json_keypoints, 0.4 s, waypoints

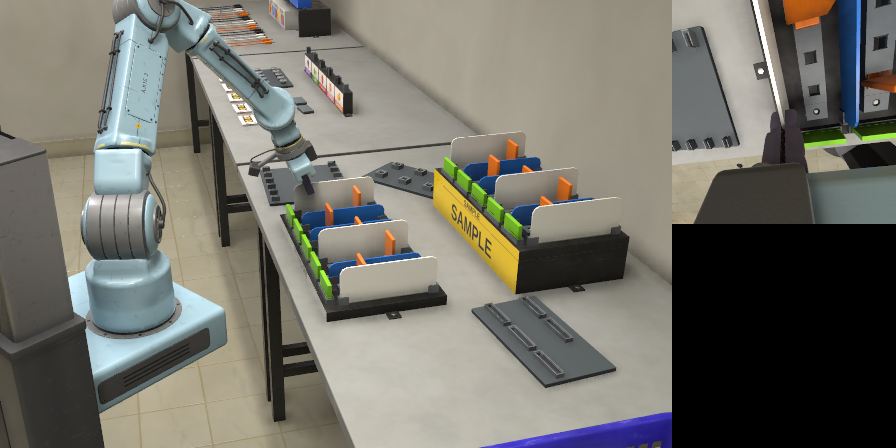R 548 37 85, 30 -19 -94, -54 -84 0, 2. Base. Camera -619 -1114 765, 67 61 -42, 67 -74 -1
{"arm": {"points": [512.2, 59.5, 197.2, 553.8, 46.3, 84.8, 542.0, 28.0, 84.7]}, "base": [0.0, 0.0, 0.000]}

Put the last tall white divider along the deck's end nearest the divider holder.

{"arm": {"points": [513.1, 60.1, 197.2, 557.7, 52.1, 84.8, 539.5, 23.7, 84.7]}}
